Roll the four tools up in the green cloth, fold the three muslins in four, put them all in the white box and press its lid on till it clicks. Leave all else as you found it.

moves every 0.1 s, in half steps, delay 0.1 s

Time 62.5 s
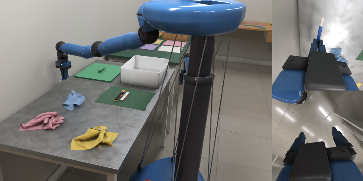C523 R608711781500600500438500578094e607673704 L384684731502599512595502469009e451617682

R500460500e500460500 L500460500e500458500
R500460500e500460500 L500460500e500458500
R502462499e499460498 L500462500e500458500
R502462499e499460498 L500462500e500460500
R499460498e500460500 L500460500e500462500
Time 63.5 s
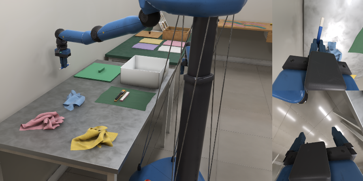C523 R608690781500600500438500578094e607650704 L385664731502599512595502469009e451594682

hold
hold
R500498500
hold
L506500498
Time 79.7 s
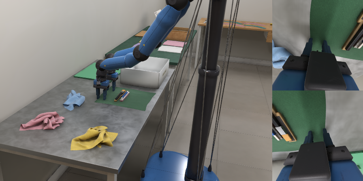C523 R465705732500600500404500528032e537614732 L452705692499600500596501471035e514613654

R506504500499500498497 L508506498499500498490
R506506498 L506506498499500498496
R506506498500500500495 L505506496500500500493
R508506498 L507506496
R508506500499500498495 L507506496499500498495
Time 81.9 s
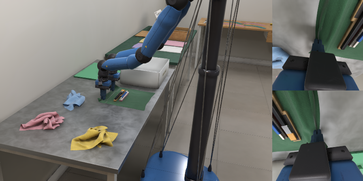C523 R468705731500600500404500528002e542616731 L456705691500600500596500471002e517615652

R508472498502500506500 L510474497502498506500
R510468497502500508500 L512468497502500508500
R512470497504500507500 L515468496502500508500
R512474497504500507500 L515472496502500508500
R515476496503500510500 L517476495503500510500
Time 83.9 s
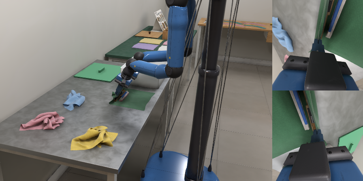C523 R490692724460591512413458526002e590626733 L479692685459591511587542475002e558626624

R529518492504500513500 L529516492504500513500
R525518493504500513500 L525516493503500512500
R519514494503500510500 L517514495502500508500
R512510497502500506500 L511510495502500506500
L505506496
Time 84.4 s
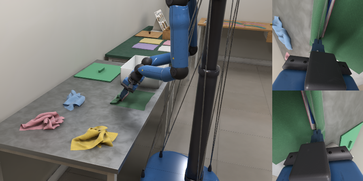C523 R497696722450585515418448524002e599625736 L485697683450585514582552476002e564625616

L502502499
hold
hold
hold
R506500498501500502500 L506500498501500502500
R512500497501500504500 L512500497503502503500
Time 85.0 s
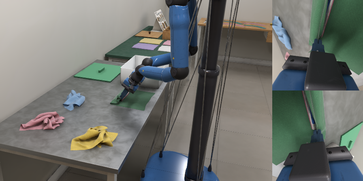C523 R497697722449585515419447524002e600625737 L486697683449585514581553476002e565625615

R517500495501498504500 L515500496503502503500
R517500495501498504500 L517498495501500504500
R517504495502500506500 L517502495501500504500
R515506496 L515506496501500504500
R515510496501500504500 L515508496501500504500
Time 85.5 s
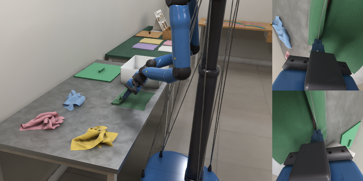C523 R502697721446582516421443523002e604624739 L490697681446583516579556477002e567624611

R513512496501500504500 L513510496501500504500
R512510497 L512512497501500504500
R510508497501500502500 L508508498
L504504499
hold
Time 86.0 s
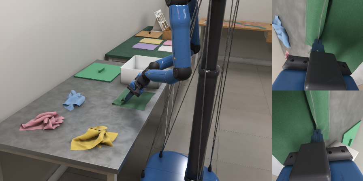C523 R505700720444581517422441523002e605623742 L493700681444581517578559477002e567623608

hold
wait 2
R500500500500500500510 L502500499500500500510
R502502499500500500518 L501502498500500500518
L501502498
hold
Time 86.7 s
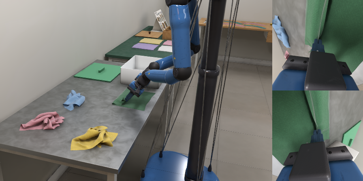C523 R505700720444581517422441523006e605623742 L493700680444581517578558477002e567623608

L502500499
hold
L500500500
hold
hold
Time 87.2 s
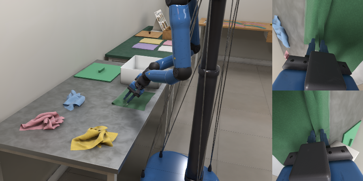C523 R505700720444581517422441523020e605623742 L494701680444581517578559477020e567623608

hold
hold
R510500497 L510500497
R521500494 L519500494501500502500
R529502492 L527500492
R529502492 L529500492
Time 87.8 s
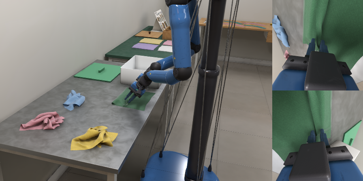C523 R508701719444581517422441523020e606623743 L496701679443581517577559477020e567623606

R523500493 L523500493
R517498495499500498513 L517498493499500498513
R510486493496500495500 L510486491498500494500
R504472493495500489526 L502474485497500488526
R501460489494500481500 L497462476494498481500
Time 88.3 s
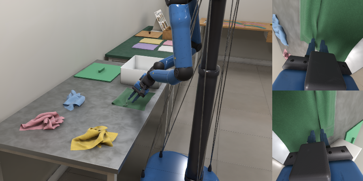C523 R513699717446583515421444524020e609622747 L501698677446582516579557477028e568622602

R500454487493500475534 L495454470493498475517
R497466488492500473500 L494464473492500473500
R491484490492500473514 L487476477492500473500
R476494495492500473500 L474484483490500474500
R460498499492500471509 L464488485490500472504
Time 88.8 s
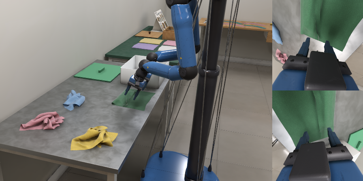C523 R512690714467594509410466527066e605623741 L499689670467594510590535474052e574622607

R451498502491500469500 L455488488492500471500
R445496504492500471509 L450490492492500471500
R447496505493500475500 L450490494490500474500
R452498506493500477509 L455490494491500478504
R464498504497500482500 L468494497495500483500
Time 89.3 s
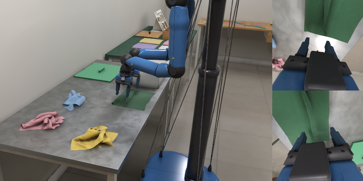C523 R498690715493600501404493528091e583627731 L486686667493600503596508472060e561626624

R476496503499500490500 L479496498497500490500
R490498501499500496500 L491496498497500497500
R498498501
L502500499500500500500
hold
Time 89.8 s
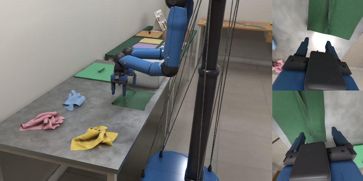C523 R493689716500600500404500528094e572626730 L482686667499600500596501472060e553627629

R499502498
R500510492
R499520484
R500528477
R499532475
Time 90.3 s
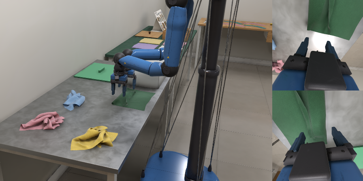C523 R493693713500600500404500528094e572626729 L482686667499600500596501472060e553627629

R498532480
R497528484
R498524492
R499522496
R499520498
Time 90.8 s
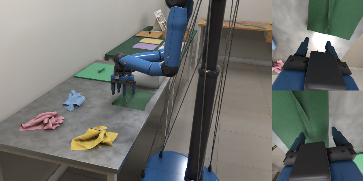C523 R493701709500600500404500528094e569625728 L482686667499600500596501472060e553627629

R501516498
R499512498
R500508500500500500496
R498502501
R496500501500500500496
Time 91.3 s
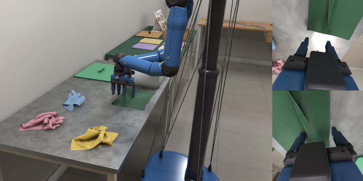C523 R493705709500600500404500528094e568625728 L482686667499600500596501472060e553627629

R492500502
R490500503500500500496
R490500503
R490500503500500500496
R492498502
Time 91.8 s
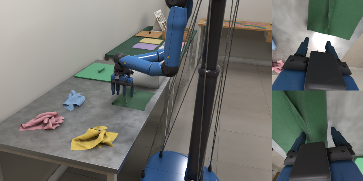C523 R491705709500600500404500528088e566625727 L482686667499600500596501472060e553627629

R496498501500502500496
hold
R500500500500500500496
hold
R500500500501500502496
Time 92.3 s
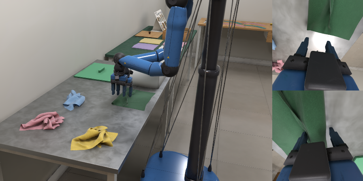C523 R490705709500600500404500529078e565624727 L482686667499600500596501472060e553627629

hold
R500498500500500500496
hold
R500500500500500500496
hold
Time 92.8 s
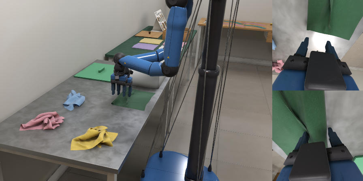C523 R490705709500600500404500529066e565624727 L482686667499600500596501472060e553627629

R500500500500500500496
hold
R500500500500500500496
hold
R500498500500500500497
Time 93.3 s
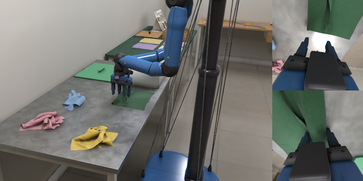C523 R490705709500600500404500529058e565624727 L482686667499600500596501472060e553627629

hold
R501500502
R501500502500500500496
hold
R500500500500500500496
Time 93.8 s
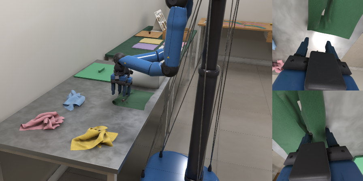C523 R490705710500600500404500529053e565624727 L482686667499600500596501472060e553627629

hold
hold
hold
hold
hold
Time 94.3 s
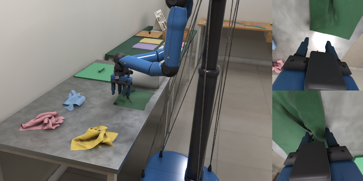C523 R490705710500600500404500529054e565624727 L482686667499600500596501472060e553627629

hold
R502498499500500500505
R502500499
hold
hold
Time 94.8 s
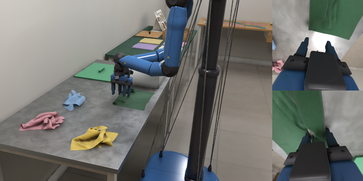C523 R490705709500600500404500529053e565624727 L482686667499600500596501472060e553627629

hold
hold
hold
hold
hold
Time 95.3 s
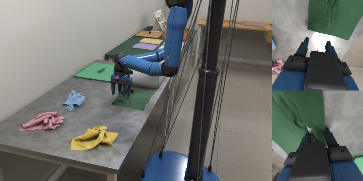C523 R490705709500600500404500529053e565624727 L482686667499600500596501472060e553627629

hold
hold
hold
hold
hold
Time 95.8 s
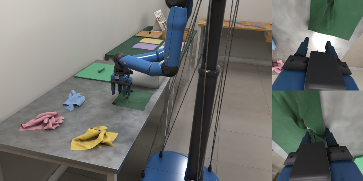C523 R490705709500600500404500529052e565624727 L482686667499600500596501472060e553627629

hold
hold
hold
hold
hold
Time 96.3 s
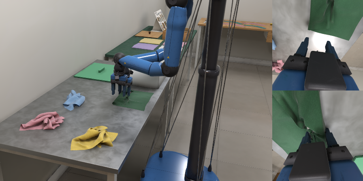C523 R490705709500600500404500529052e565624727 L482686667499600500596501472060e553627629

hold
hold
hold
hold
hold
hold
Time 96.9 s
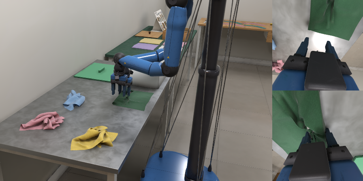C523 R490705709500600500404500529052e565624727 L482686667499600500596501472060e553627629

hold
hold
hold
hold
hold
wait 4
